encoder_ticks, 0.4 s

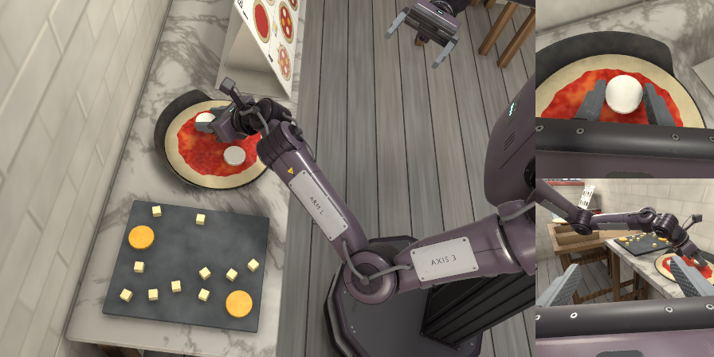R joints -51 55 47 132 -45 51 -138, 340 -197 213, 24 97 -7, 97 -23 10, 110. L joints 42 20 -44 79 -24 -49 -122, 715 57 45, 75 -19 -63, -25 -97 -1, 46. Torso joints 734. Base. Camera 410 675 905, 12 -52 -85, -93 -36 9
1471,2673,2581,3549,1534,2623,478,110,2528,2273,1551,2949,1772,1494,655,46,734,0,0,2048

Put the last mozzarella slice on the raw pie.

1470,2673,2581,3549,1534,2623,478,110,2525,2270,1525,2924,1804,1525,645,60,734,0,0,2048
